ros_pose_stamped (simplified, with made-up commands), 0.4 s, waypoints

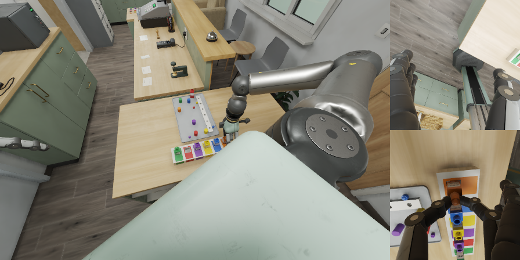R 286 -402 957, -5 2 -100, -91 40 6, 8, tips 0 -13 143, 23 78 145, 0 13 145, -23 77 145. L 490 270 1253, 0 0 -100, 0 -100 0, 126, tips 0 76 145, 23 -74 147, 0 -74 147, -23 -74 147. Base. Head -38 57. Camera 107 -41 1579, 43 -34 -84, -62 -79 0
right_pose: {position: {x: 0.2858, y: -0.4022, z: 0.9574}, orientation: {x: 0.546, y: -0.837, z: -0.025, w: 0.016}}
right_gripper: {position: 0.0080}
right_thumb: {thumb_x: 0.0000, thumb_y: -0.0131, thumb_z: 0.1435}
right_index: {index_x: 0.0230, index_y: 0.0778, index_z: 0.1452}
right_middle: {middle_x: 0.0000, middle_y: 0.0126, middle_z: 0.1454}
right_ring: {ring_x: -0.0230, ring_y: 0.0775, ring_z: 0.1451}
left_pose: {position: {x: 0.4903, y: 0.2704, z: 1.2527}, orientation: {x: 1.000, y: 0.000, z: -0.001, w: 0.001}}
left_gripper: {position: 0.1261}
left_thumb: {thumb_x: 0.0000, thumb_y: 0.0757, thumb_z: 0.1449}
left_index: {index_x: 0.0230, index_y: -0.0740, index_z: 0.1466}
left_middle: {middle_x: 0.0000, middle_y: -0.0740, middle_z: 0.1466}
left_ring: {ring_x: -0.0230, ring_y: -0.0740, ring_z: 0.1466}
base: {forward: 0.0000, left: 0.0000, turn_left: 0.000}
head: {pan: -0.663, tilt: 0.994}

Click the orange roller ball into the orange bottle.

right_pose: {position: {x: 0.2841, y: -0.4026, z: 0.9556}, orientation: {x: 0.546, y: -0.837, z: -0.027, w: 0.017}}
right_gripper: {position: 0.0000}
right_thumb: {thumb_x: 0.0000, thumb_y: -0.0093, thumb_z: 0.1417}
right_index: {index_x: 0.0230, index_y: 0.0777, index_z: 0.1454}
right_middle: {middle_x: 0.0000, middle_y: 0.0061, middle_z: 0.1433}
right_ring: {ring_x: -0.0230, ring_y: 0.0765, ring_z: 0.1452}
left_pose: {position: {x: 0.4911, y: 0.2692, z: 1.2530}, orientation: {x: 1.000, y: 0.000, z: -0.002, w: 0.000}}
base: {forward: 0.0000, left: 0.0001, turn_left: 0.000}
